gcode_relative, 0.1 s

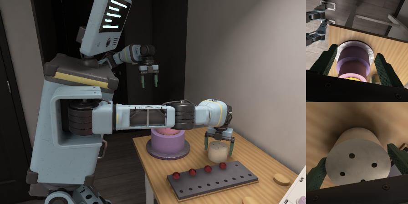R 639 -126 904, 0 0 -100, 72 -70 0, 108. L 403 287 1155, 0 -16 -99, 100 0 0, 70. Base. Camera 72 -913 1478, 27 91 -33, 96 -29 -1

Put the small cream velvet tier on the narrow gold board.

T1 G91 G1 X0.4 Y0.0 Z0.4 A0.0 B0.0 C0.0 S105.1
